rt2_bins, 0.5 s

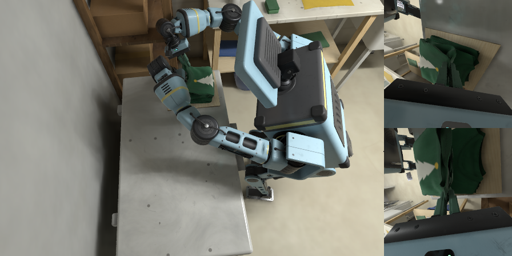R 560 -185 963, -45 14 -88, 88 26 -41, 7. L 544 -46 968, -39 -27 -88, 89 13 -44, 7. Base. Camera 352 672 1940, 11 -46 -88, -98 -18 -3

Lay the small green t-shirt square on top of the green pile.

0 137 130 113 128 133 128 245 138 131 111 128 132 128 242 128 128 128
